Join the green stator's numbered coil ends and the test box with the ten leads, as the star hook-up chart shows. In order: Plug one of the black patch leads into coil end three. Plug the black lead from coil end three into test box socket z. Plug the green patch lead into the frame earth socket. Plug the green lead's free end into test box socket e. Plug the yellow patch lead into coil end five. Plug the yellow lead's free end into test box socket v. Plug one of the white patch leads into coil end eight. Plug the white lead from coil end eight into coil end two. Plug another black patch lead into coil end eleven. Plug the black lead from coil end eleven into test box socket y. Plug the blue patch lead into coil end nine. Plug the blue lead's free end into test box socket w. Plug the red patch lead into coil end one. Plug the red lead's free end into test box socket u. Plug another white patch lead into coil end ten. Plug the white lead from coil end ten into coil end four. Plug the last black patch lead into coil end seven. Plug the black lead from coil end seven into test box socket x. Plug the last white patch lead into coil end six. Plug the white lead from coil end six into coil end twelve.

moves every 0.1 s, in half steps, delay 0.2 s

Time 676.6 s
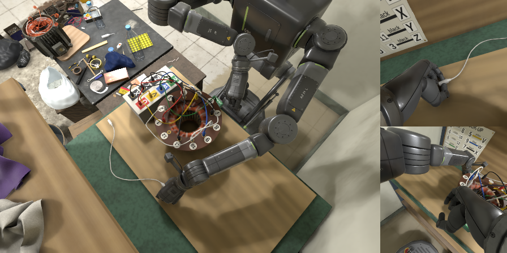C568 R545671338530594483452500412014t518527607i517567608m506543574r490540566l478539560e472613403 L466707263473594522564500577000t518466606i519444608m506457569r490460561l479461555e566652304

L514466491
L526456480t501496498m500500497l500499498
L541460469t501498499i501504499m500499498r500499499l500499499
L561474457t500499499i500503499m500499500r500498500l500499500
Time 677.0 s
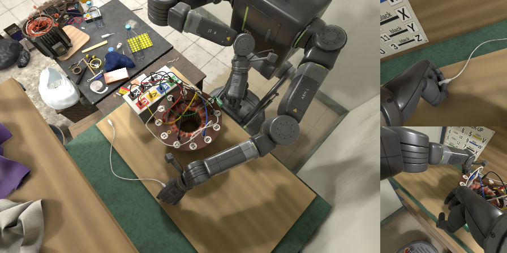C568 R545671338530594483452500412014t518527607i517567608m506543574r490540566l478539560e473613403 L468703262474594522564500577000t517466606i519444608m506456565r490459558l479460552e569650301

L569486450m500499502r500499501l500500501
L575492447l500500502
L574492449i501504498m500500502r500500502
L576490450e555494481
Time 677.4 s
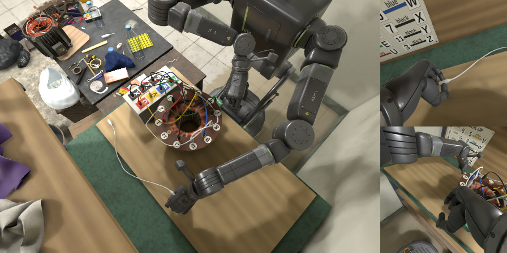C568 R545671338530594483452500412014t518527607i517567608m506543574r490540566l478539560e473613403 L480699252474594522564500577001t518466606i518444608m507455565r490458558l478459552e580649296

L579494453498498499500e557492482
L582494460
L585496468499496497500
L587498476497494496500
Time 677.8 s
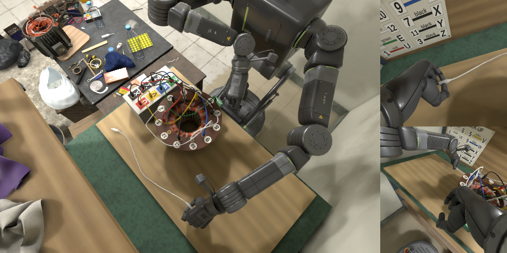C568 R545671338530594483452500412014t518527607i517567608m506543574r490540566l478539560e472613403 L494698243474594522563500577001t518466606i519444608m507456566r490458559l478459554e589648293

L588498483496494495500
L592498487497494494500
L592498492498492495500
L591498498497490494500
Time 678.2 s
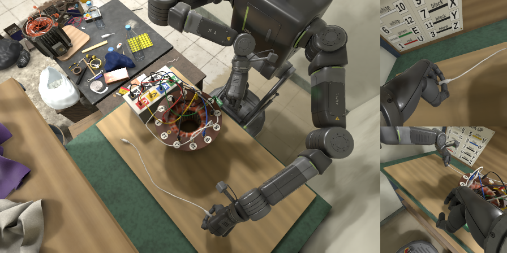C568 R545671338530594483452500412014t518527607i517567608m506543574r490540566l478539560e472613403 L514698236475595518560500580001t518466606i519444608m507456566r490458559l478459554e608648290

L591502507497486494500
L588500521497482494500
L587502532497478494500e586478516
L581500544497474494500t500498499i501505497r500500499e581472518
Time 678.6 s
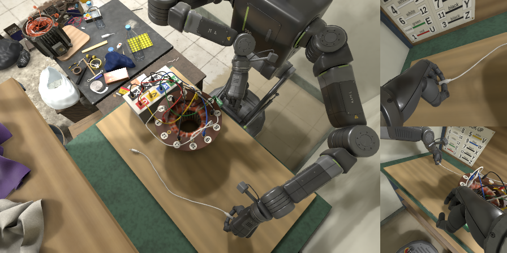C568 R545671338530594483452500412014t518527607i517567608m506543574r490540566l478539560e472613403 L530699236478596515554500584001t518466606i519444608m507456566r490458559l478459554e621646291

L578502554497472492500m500500499l501500499
L569500561497474492500t500497499i501506496m500500498r500500498
R499498502500500500500 L564500567499476493500t501496498i501507496m500500497r499499498l500499498
R501498503 L556502574499480493500t501495498
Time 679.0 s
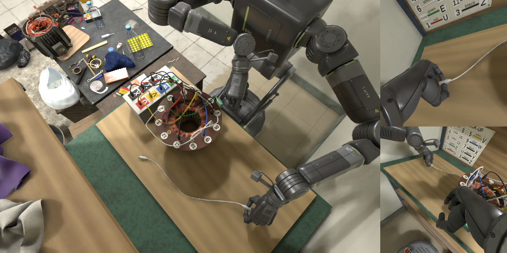C568 R545671338530594484452500412014t518527607i517567608m506543574r490540566l478539560e472614403 L547700243480598508539500592001t518466606i519444608m507456566r490458559l478459553e638641295

L549502580498484495500r500499498
L539500586500492496500m500499499
L534500590500496496500
L529502592
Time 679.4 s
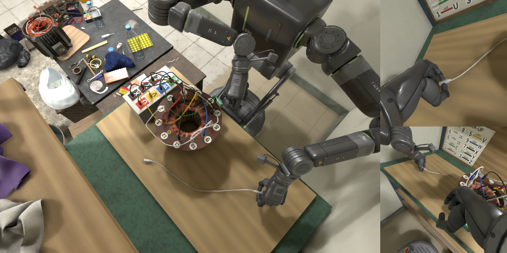C568 R545671338530594484452500412014t518527607i517567608m506543574r490540566l478539560e472614403 L559700257483599504525500597001t518466606i519444608m507456563r490457557l478458552e649637300

L526504588
L524508580501502498500t500496498i501505497
L520514565
L511522540501500498500t500499499i501503498m500501501r500500501
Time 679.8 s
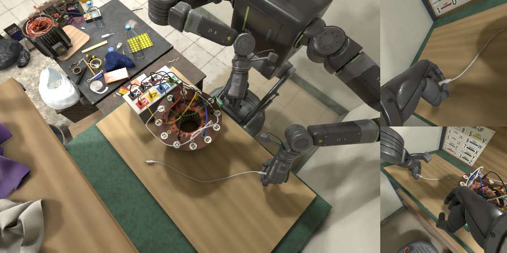C568 R545671338530594484452500412014t518527607i517567608m506543574r490540566l478539560e472613403 L566701276485599503523500597001t518466606i519444608m507455563r490457556l478458551e656634304

L504526518t500499500i500502499
L500518504501500498500i500501500m500500501
Lt500501500i500500499m500499499r500500499
L497498501i500499500
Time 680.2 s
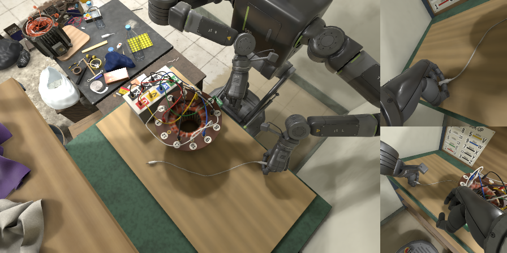C568 R545671338530594484452500412014t518527607i517567608m506543574r490540566l478539560e472613403 L569706285486599504523500597001t518466606i519444608m507455563r490457557l478458551e657634304

Lt500502499i500498499
Lt500503500i500498500
Lt500506501i499493500m500501502r500501501l500501501
Lt500507501i499491500m500502506r500503503l500500503
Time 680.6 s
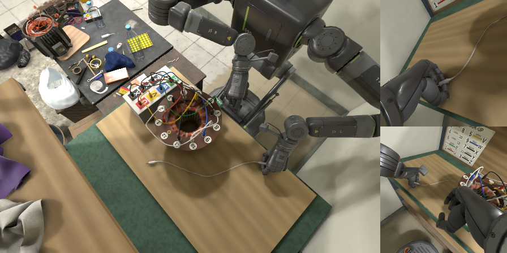C568 R545671338530594484452500412014t518527607i517567608m506543574r490540566l478539560e472613403 L569706285486599504523500597005t518468606i518442608m507454562r490457556l478458551e657634304

Lt500504500m500502507r500502506l500501504
Lm500501507l501503504
Lm500500506r500500503l501502504
Lr500500502l500500502
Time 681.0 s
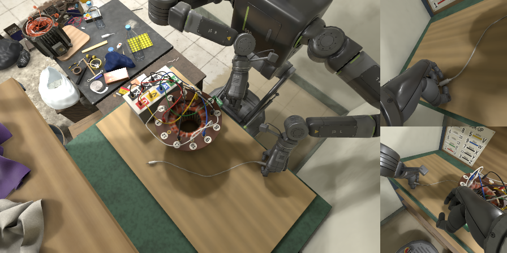C568 R545671338530594484452500412014t518527607i517567608m506543574r490540566l478539560e472613403 L569706284486599504523500597014t517474607i518433608m507457569r490460560l478459555e657634304

L499494502r500500502l500500502
L499470502m500500501r500500502l500500502
L499442502498502499500r500500502l501501502
L492434498498512499500r500500502
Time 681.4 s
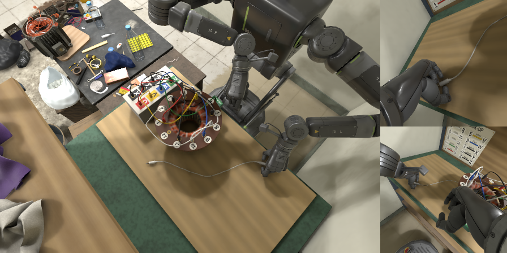C568 R545671338530594484452500412014t518527607i517567608m506543574r490540566l478539560e472613403 L569706284486599504523499597015t518474607i517433608m507457573r490460563l478460557e657634304

L485444494498524499500
L481466490498532499500
L478484491497538501500
L475494491496540500500
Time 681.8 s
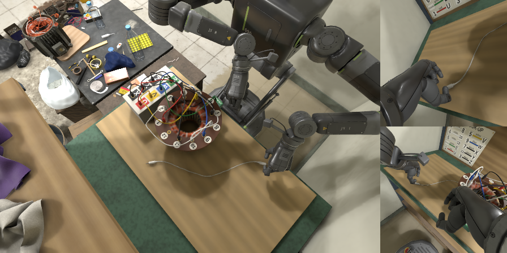C568 R545671338530594484452500412014t518527607i517567608m506543574r490540566l478539560e472613403 L567695284487599504531500595014t518474607i517433608m507457574r490460565l479461559e659631306

L476494490496538500500
L475494491496538498500
L475496491498538499500
L477496492498538499500
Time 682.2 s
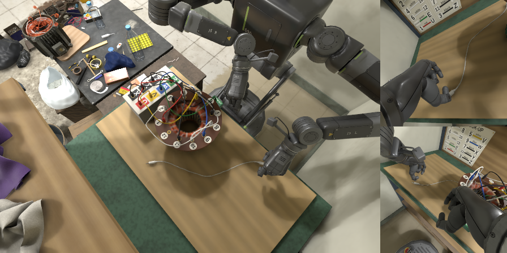C568 R545671338530594484452500412014t518527607i517567608m506543574r490540566l478539560e472613403 L562693281489599505558502582014t518474607i517433608m507457574r490460566l479461560e659630306

L478494491496538498500
L478494491496540500500
L476496490496540500500
L476494490496538498500
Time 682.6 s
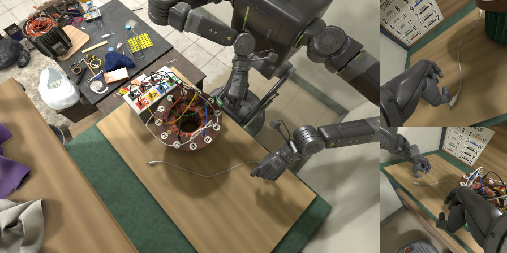C568 R545671338530594484452500412014t518527607i517567608m506543574r490540566l478539560e472613403 L558692279491599506575503566014t518474607i517433608m507457574r490460566l479461560e658632305

L476494490496538498500
L477494492496538498500
L477496492497538501500e476506485
L477494492497538501500
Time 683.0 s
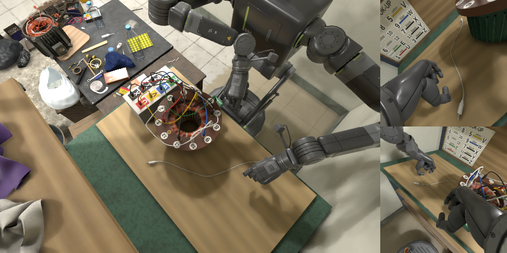C568 R545671338530594484452500412014t518527607i517567608m506543574r490540566l478539560e472613403 L553692277494600506592503539014t518474607i517432608m507457574r490460566l479461560e653635302

L476494490496538500500
L478496491496540498500
L478496491496540498500
L477494492496538498500
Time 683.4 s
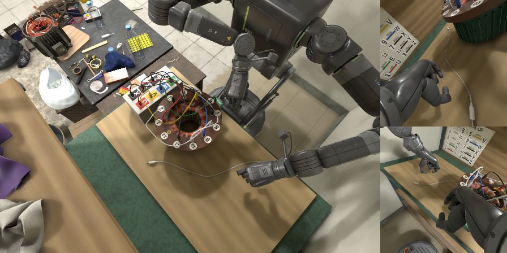C568 R545671338530594484452500412014t518527607i517567608m506543574r490540566l478539560e472613403 L548691274496600505599504514014t518474607i517432608m507457574r490460566l479461560e646637298

L477494492496538500500
L477494492496540500500
L477494492496538500500
L477494492496538498500
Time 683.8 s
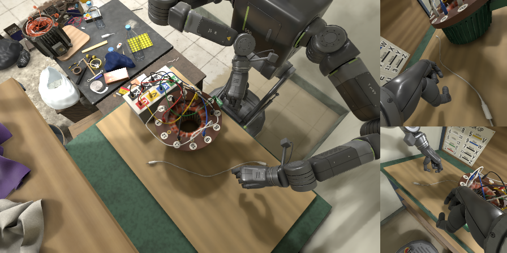C568 R545671338530594484452500412014t518527607i517567608m506543574r490540566l478539560e472613403 L544690272497600504599503489014t518474607i517432608m507457574r490460566l479461560e640640295

L479494493496538498500
L477494492496540498500
L477494492496538500500
L479494493496536498500
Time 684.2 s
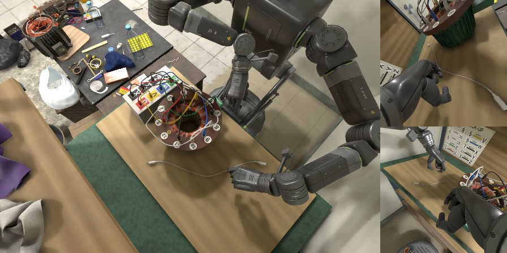C568 R545671338530594484452500412014t518527607i517567608m506543574r490540566l478539560e472613403 L540690270499600503593502463014t518474607i517432608m507457574r490460566l479461560e630643292

L483494493498532499500e448496491
L488496496498520499500
hold
L501496503
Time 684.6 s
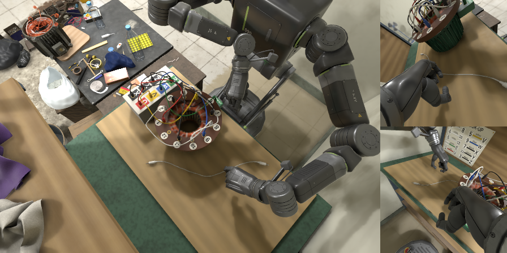C568 R545671338530594484452500412014t518527607i517567608m506543574r490540566l478539560e472613403 L535689268500600501580501440014t518474607i517432608m507457574r490460566l479461560e618644290

hold
L502500505500502500500t500497500i500502500
L501512516500512500500t500496499i500504499
L502524530500526500500t500498500i500502500
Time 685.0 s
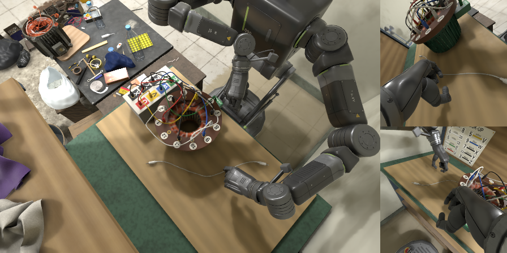C568 R545671338530594484452500412014t518527607i517567608m506543574r490540566l478539560e472613403 L535689268500600500578500438014t518474607i517432608m507457574r490460566l479461560e617643290

L505530539500534500500t500499500i500501500
L507532542500536500500t500495498i501506498m500500498r500500498l500499498
L507532542500536500500t500497500i501504500m500500501r500500501l500499500
L505534541500536500500i500500501m500500501r500500501
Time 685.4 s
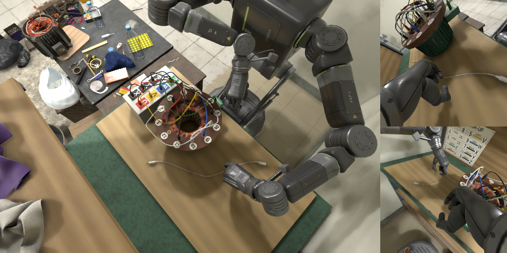C568 R545671338530594484452500412014t518527607i517567608m506543574r490540566l478539560e472613403 L535694272500600500568500427010t518471606i518435607m507457574r490460566l479461560e615645290

L503536533500528500500t500495499i500504499m500500499r499500500l501500500
L501538523500520500500t500500501i500500501m499500500r499500500l500501501
L502534513t500499499i500503499l500501500
L502526505t500502501i500499501m500500501r500500501
